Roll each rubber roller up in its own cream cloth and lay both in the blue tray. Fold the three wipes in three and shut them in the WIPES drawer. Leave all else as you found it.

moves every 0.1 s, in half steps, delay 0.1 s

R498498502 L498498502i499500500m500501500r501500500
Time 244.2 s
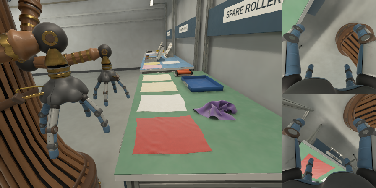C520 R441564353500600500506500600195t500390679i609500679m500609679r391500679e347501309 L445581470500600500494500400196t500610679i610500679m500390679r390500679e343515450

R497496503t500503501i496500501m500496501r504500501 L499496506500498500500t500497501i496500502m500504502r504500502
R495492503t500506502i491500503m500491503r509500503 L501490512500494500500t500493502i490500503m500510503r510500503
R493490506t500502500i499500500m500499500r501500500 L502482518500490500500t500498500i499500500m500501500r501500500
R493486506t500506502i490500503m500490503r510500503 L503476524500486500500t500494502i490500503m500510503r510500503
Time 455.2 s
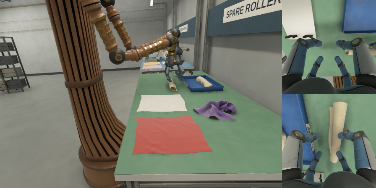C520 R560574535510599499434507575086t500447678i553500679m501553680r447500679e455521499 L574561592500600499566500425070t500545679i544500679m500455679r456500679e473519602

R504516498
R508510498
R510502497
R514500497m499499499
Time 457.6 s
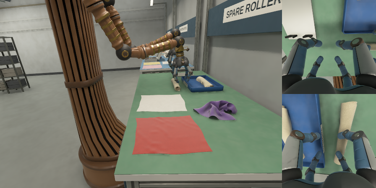C520 R574576534510600500434507574084t500447678i552499679m500551678r447500679e467515506 L573561592500600500566500425070t500545679i544500679m500455679r456500679e473519602

R498496498m501505501
R498490498500502498500i501503500
R492490498500502500500
R484490499498502502500i500498500m499501500
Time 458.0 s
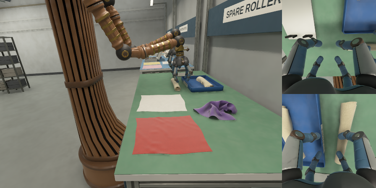C520 R574575534510599500434507575087t500447678i553502679m501554680r447500679e467516506 L574561592500600500566500425070t500545679i544500679m500455679r456500679e473519602

R474492499500502504500m499498499
R468496500500502506500
R468500500500502508500
R472502499500502508500
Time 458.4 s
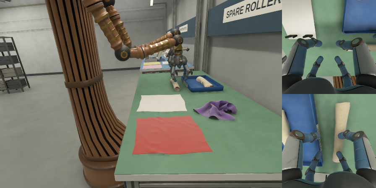C520 R570574534507600499435505576087t500447678i553501679m500554679r447500679e465517505 L573561592500600499566500425070t500545679i544500679m500455679r456500679e473519602

R474506499500502506500m500499500
R474508501500502506500
R478508501
R484506499500500504500
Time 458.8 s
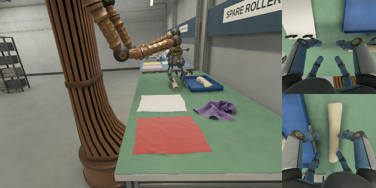C520 R564575535502600499436502577086t500447678i553500679m500553679r447500679e463518504 L574561592500600499566500425070t500545679i544500679m500455679r456500679e473519602

R492504498
hold
hold
hold
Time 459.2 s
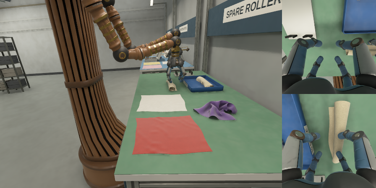C520 R562577535501600499436501577086t500447678i553500679m500553679r447500679e462518504 L573561592500600500566500425070t500545679i544500679m500455679r456500679e473519602

R496492496502498498500
R490488497502494494500
R482490499500496494500
R474494499500498494500
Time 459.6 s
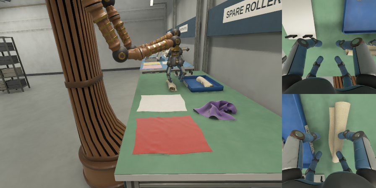C520 R561575535503600500434502575086t500447678i553500679m500553679r447500679e461519502 L574561592500600499566500425070t500545679i544500679m500455679r456500679e473519602

R472498501500500492500
R474502499500500494500
R486506499502500494500
R498510498502500494500
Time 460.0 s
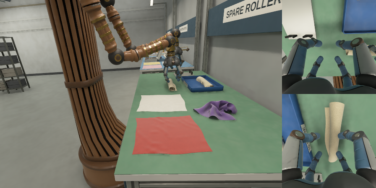C520 R556575535508600499434505575086t500447678i553500679m500553679r447500679e454521499 L573561592500600499566500425070t500545679i544500679m500455679r456500679e473519602

R502510498500500496500
R506508498
R510504497
R512498497
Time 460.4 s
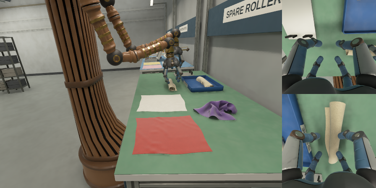C520 R557577535511599500434507575086t500447678i553500679m500553679r447500679e453522498 L574561592500600500566500425070t500545679i544500679m500455679r456500679e473519602

R514496497i499499500
R516496497
R516498497
R514498497
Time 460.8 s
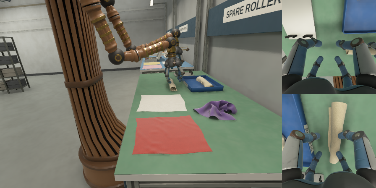C520 R560576535510599499434507575086t500447678i553500679m500553679r447500679e456521499 L573561592500600500566500425070t500545679i544500679m500455679r456500679e473519602

R514498497i499500500
R516500497
R516500497
R516500497
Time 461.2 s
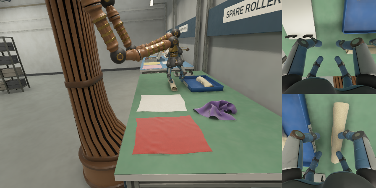C520 R564576535510600500434507575085t500447678i553500679m500552679r447500679e459520501 L573561592500600500566500425070t500545679i544500679m500455679r456500679e473519602

R516500497
R516502497m500501500
R516502497e513492513
R514502497
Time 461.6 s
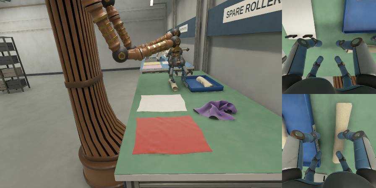C520 R568576534510600500434507575085t500447678i553500679m500552679r447500679e462518502 L573561592500600500566500425070t500545679i544500679m500455679r456500679e473519602

R514504499
R514504497
R508504498
hold
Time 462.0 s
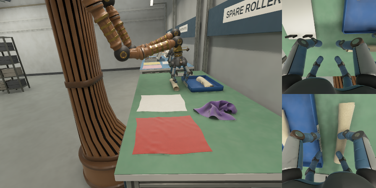C520 R571576534510600500434507575085t500447678i552499679m500552678r447500679e465517505 L573561592500600500566500425070t500545679i544500679m500455679r456500679e473519602

Rm501502501
hold
hold
R498498498i501502501
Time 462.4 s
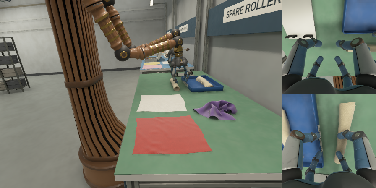C520 R572576534510600500434507575085t500447678i552499679m500552679r447500679e465517505 L573561592500600500566500425070t500545679i544500679m500455679r456500679e473519602

R500496498m501503501
R502494498
R500490498i500501500
R494486498m499500500
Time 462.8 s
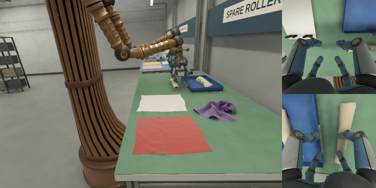C520 R572576534510599500434507575087t500447678i553501679m501554679r447500679e465516505 L574561592500600500566500425070t500545679i544500679m500455679r456500679e473519602

R488486501i500499500
R478492501500500504500m499498500
R468496502500502508500
R460502500501502510500
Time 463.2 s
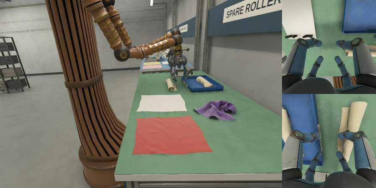C520 R570573534509600500434506575087t500447678i553500679m500554679r447500679e464517504 L573561592500600499566500425070t500545679i544500679m500455679r456500679e473519602

R458504500501502510500
R462504502501502510500
R470504502500500508500
R482504499
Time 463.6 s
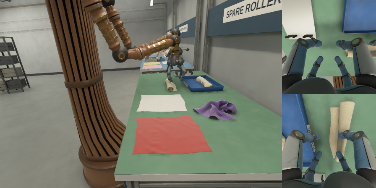C520 R562574535503600500435502576086t500447678i553500679m500553679r447500679e461518503 L573561592500600499566500425070t500545679i544500679m500455679r456500679e473519602

R492500498502500502500
hold
hold
R486498499500498496500
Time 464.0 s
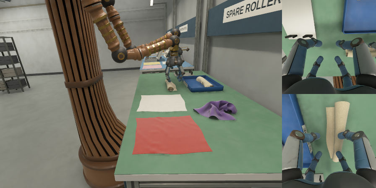C520 R559575535501600501435500576085t500447678i553500679m500553679r447500679e460519502 L573561592500600499566500425070t500545679i544500679m500455679r456500679e473519602

R470496500500496492500
R464500500500498492500
R468504500500500492500
R482506499500500492500
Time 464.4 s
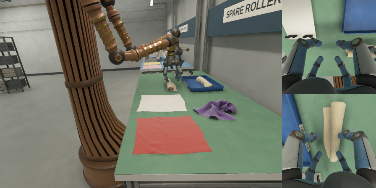C520 R556574535504600500434502575085t500447678i553500679m500552679r447500679e455521499 L574561592500600499566500425070t500545679i544500679m500455679r456500679e473519602

R496508498500500492500
R504510498500500494500
R506508498
R508504498
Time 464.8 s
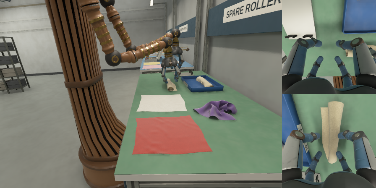C520 R553577535510599500434507575085t500447678i553500679m500552679r447500679e450523496 L573561592500600500566500425070t500545679i544500679m500455679r456500679e473519602

R512498497
R516494497
R516496497i499499499m500500499
R516498497
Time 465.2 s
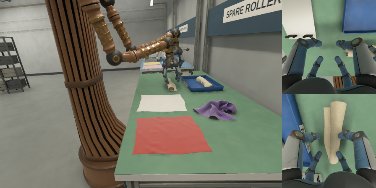C520 R556577535510599500434507575086t500447678i553500679m500553679r447500679e453522497 L573561592500600500566500425070t500545679i544500679m500455679r456500679e473519602

R516498497
R516496497
R516498497
R514500497
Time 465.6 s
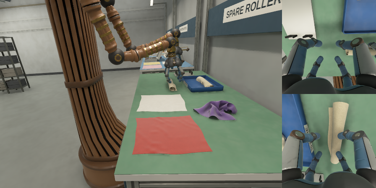C520 R560576535510599500434507575085t500447678i553500678m500552678r447500679e456521499 L573561592500600500566500425070t500545679i544500679m500455679r456500679e473519602

R514500497
R516500497i500501501m501501501
R516500497
R516502497i500501501e515492515
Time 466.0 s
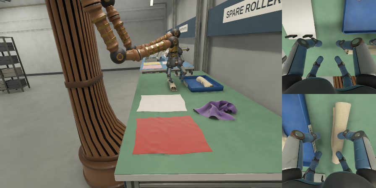C520 R563576535510599500434507575085t500447678i552499678m499552678r447500679e459520501 L573561592500600500566500425070t500545679i544500679m500455679r456500679e473519602

R514504497
R508502500
Rm501502501
Ri501501500
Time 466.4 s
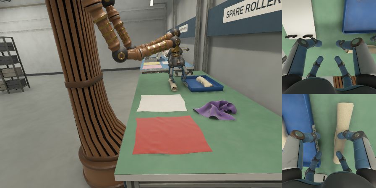C520 R567576534510600500434507575085t500447678i552500679m500552679r447500679e461518503 L573561592500600500566500425070t500545679i544500679m500455679r456500679e473519602

hold
hold
R498494498m500502500
R500486498
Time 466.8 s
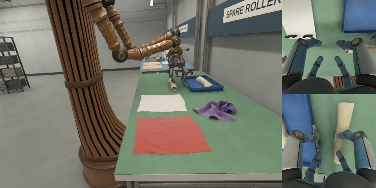C520 R567576534510599500434507575085t500447678i553500679m500552679r447500679e461518503 L573561592500600500566500425070t500545679i544500679m500455679r456500679e473519602

R496486500m500501500
R488488501m500499500
R478494499i500499500
R474496499
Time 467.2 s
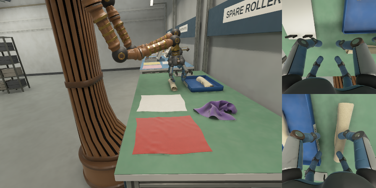C520 R567574534511599500434507575087t500447678i553501679m500554679r447500679e460519503 L574561592500600499566500425070t500545679i544500679m500455679r456500679e473519602

R482496499
R492498498
hold
hold
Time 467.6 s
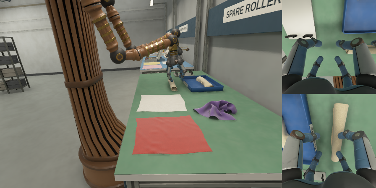C520 R563573535511599500434507575086t500447678i553500679m500553679r447500679e458520501 L573561592500600500566500425070t500545679i544500679m500455679r456500679e473519602

hold
R480500499
R464504502
R474512499
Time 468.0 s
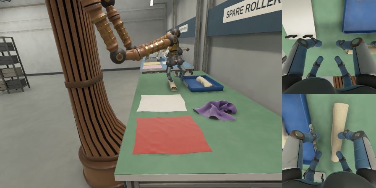C520 R562574535511599500434507575086t500447678i553500679m500553679r447500679e457520501 L574561592500600499566500425070t500545679i544500679m500455679r456500679e473519602

R492516498
R504516500
R508510500
R512502497
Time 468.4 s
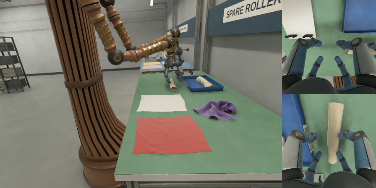C520 R559577535511599500434507575086t500447678i553500679m500553679r447500679e455521499 L573561592500600500566500425070t500545679i544500679m500455679r456500679e473519602

R518496497i499500500
R520496497
R522496497
R522498497m499500499
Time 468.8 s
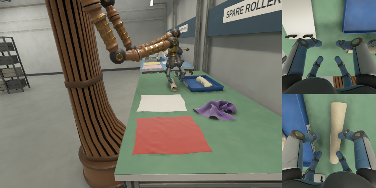C520 R563577535510599500434507575086t500447678i554500679m501553679r447500679e458520501 L573561592500600500566500425070t500545679i544500679m500455679r456500679e473519602

R522498497
R522500497
R522502497i499501501
R522502497
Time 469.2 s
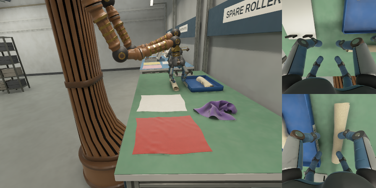C520 R568576534510600499434507575085t500447678i553499678m500553678r447500679e462518503 L573561592500600500566500425070t500545679i544500679m500455679r456500679e473519602

R522504497i499501501m500500501
R520506497
R520506497i499502500m500501501
R520508497
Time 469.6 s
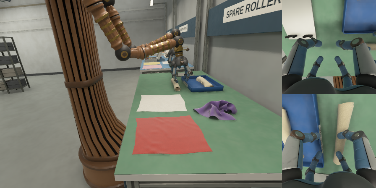C520 R573576534510600500434507575085t500447678i552499679m500552678r447500679e466516505 L573561592500600500566500425070t500545679i544500679m500455679r456500679e473519602

R518508497m500502501
R518508497i500502500e517488513
R516508497m501503501
R508504498i501502500m501503501
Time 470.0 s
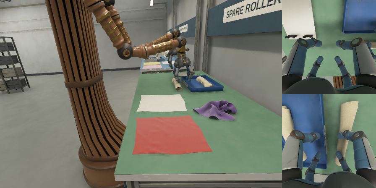C520 R578577534510600500434507575084t500447678i552500679m499551679r447500679e470514507 L574561592500600500566500425070t500545679i544500679m500455679r456500679e473519602

hold
Ri501501500
Rm501503501
hold
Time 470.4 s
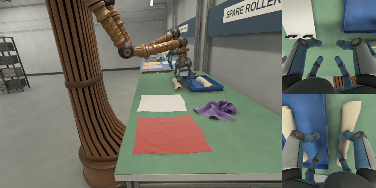C520 R580578534510599500434507575085t500447678i552501679m500552679r447500679e471513507 L574561592500600500566500425070t500545679i544500679m500455679r456500679e473519602

hold
R500500498m501503501
R502498498i501500501
R502494498i501499501m500503501
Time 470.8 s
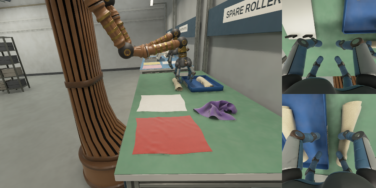C520 R580578533510599500434507575086t500447678i552501679m500553679r447500679e471513507 L573561592500600499566500425070t500545679i544500679m500455679r456500679e473519602

R500490498i500499500
R498486500m500502500
R494482500m500499499
R486480499m500498499
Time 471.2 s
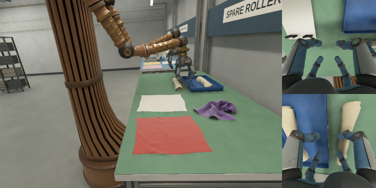C520 R580576534510599500434507575088t500447678i553500679m500555680r447500679e472513507 L574561592500600499566500425070t500545679i544500679m500455679r456500679e473519602

R478484499
R466492500500502506500
R458500502501502510500
R458504502501502510500
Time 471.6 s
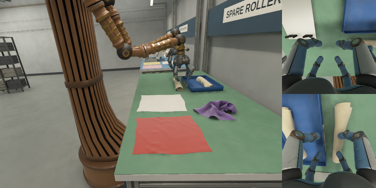C520 R574573534508600500435506576086t500447678i553500679m500553679r447500679e469514507 L573561592500600499566500425070t500545679i544500679m500455679r456500679e473519602

R460504500501502510500
R464504500501502510500
R472502499500502508500
R486500501
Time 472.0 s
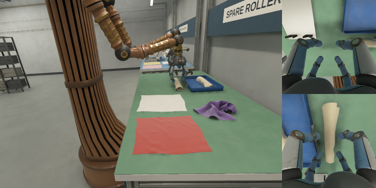C520 R567574534502600500436502576086t500447678i553500679m500553679r447500679e466516505 L573561592500600499566500425070t500545679i544500679m500455679r456500679e473519602

hold
hold
hold
R498504498
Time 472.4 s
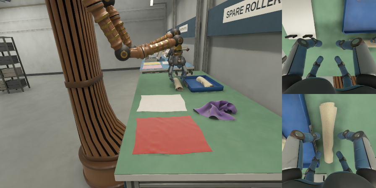C520 R565574535501600500436500577086t500447678i553500679m500553679r447500679e465516505 L574561592500600499566500425070t500545679i544500679m500455679r456500679e473519602

R500508498502500502500
R500510498
R500512500
R500516500
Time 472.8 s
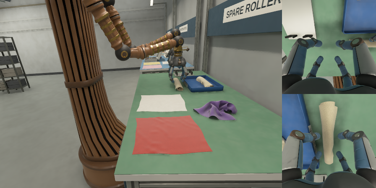C520 R566577535499600501436499577086t500447678i553500679m500553679r447500679e466516505 L574561592500600500566500425070t500545679i544500679m500455679r456500679e473519602

R500516498
R498514498
R496514498
R498516498
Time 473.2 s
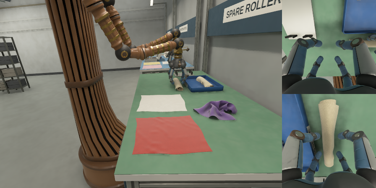C520 R566580535499600501436499577086t500447678i553500679m500553679r447500679e466516505 L574561592500600499566500425070t500545679i544500679m500455679r456500679e473519602

R498514498
R498510498
R498508498
hold
